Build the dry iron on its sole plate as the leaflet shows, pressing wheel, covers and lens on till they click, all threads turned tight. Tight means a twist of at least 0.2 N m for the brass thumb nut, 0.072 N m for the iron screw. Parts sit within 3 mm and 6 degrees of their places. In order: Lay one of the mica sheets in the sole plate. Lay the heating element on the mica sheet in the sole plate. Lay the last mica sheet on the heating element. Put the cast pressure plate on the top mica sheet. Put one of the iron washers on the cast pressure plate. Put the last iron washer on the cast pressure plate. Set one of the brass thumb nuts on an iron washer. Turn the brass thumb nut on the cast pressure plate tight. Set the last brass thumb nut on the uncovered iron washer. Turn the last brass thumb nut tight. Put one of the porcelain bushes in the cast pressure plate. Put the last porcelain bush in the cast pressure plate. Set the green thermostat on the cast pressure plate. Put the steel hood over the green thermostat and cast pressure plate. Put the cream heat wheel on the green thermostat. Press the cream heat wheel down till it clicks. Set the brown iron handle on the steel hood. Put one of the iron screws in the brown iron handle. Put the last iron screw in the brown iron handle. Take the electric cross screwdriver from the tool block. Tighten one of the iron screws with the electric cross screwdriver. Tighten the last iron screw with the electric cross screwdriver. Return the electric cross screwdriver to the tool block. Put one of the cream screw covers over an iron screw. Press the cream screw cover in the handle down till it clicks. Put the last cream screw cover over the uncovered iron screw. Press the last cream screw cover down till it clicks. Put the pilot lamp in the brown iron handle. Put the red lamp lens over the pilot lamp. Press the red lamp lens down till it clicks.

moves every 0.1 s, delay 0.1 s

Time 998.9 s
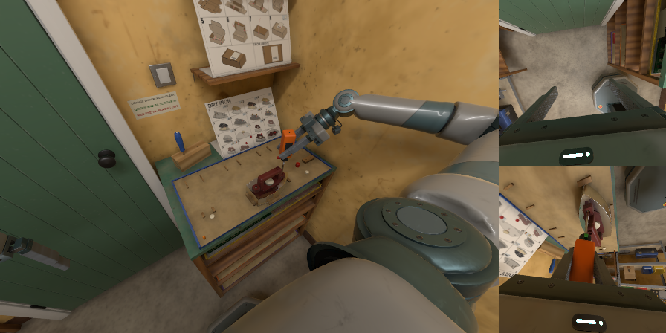C544 R528606376430571494508500400042e638551323 L366624274500600500583500556128e341567193 E466544

hold
hold
R500502499
R500500499
R501499499500501501500
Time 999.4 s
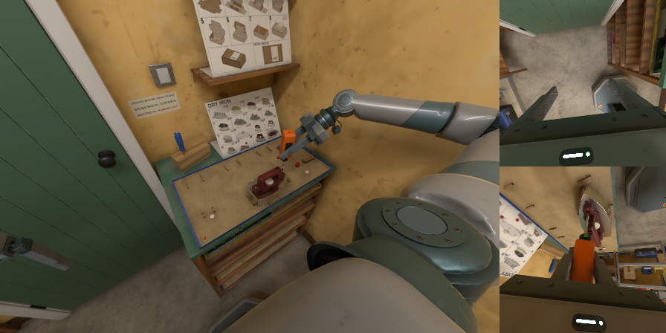C544 R528606376430571495508501400042e638551323 L366624274500600500583500556128e341567194 E466544

R501498499500500501500
R501497499
R501496498
R500495498
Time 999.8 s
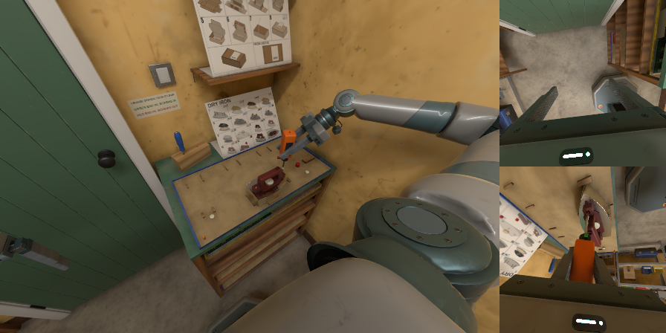C544 R529606376429570494509500400042e638550322 L366624274500600500583500556128e341567193 E466544

R500493498500500500500
hold
R500492499
hold
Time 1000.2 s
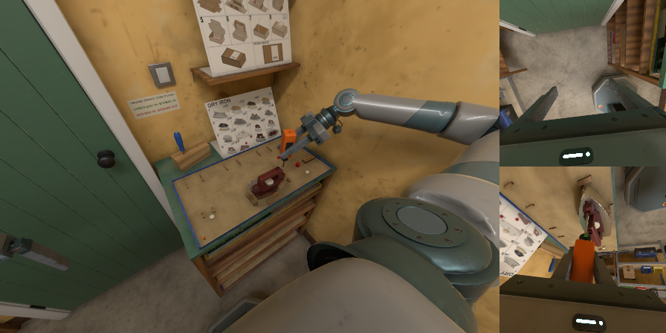C544 R528605376429570494509500400042e638550322 L366624273500600500583500556128e340567193 E466544

hold
hold
R500499499
hold
